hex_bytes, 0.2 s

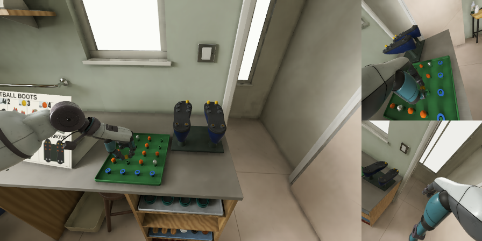R 449 45 202, 0 100 0, 5 0 100, 119, tips 21 -14 152, 30 130 154, 6 130 155. L -227 459 387, 1 100 1, -90 1 -43, 1, tips 21 -43 153, 25 -73 155, 9 -55 79. Base. Head 3 36. Camera 514, 0 59 81, 100 0 0

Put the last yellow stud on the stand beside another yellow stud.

80080080080080080000080080080080080080080080080078570467F800800800FFF800800800800800800800800800800800800800800
